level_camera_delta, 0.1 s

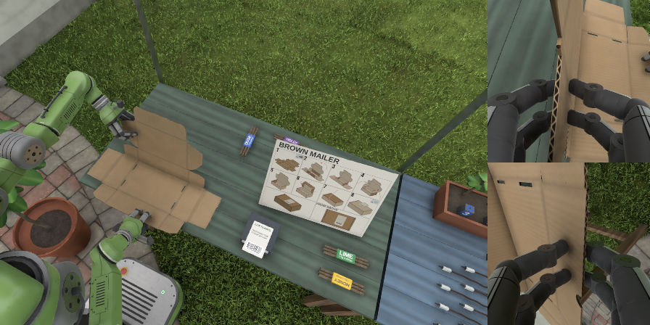R -348 1059 335, 13 71 69, -30 69 -66, 0, tips 18 -6 145, 18 8 146, -18 13 145, -18 -5 146. L -404 937 633, 60 71 -36, -31 -21 -93, 0, tips 19 6 139, 18 -8 140, -18 -9 141, -18 4 138. Base. Camera 1079, 3 88 48, 100 -3 0

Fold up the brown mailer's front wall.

R504483510478500510500t500526483i500460470m500464477r500539468 L505507511495496504500t500493497i501515491m501520488r500485493 B500500500
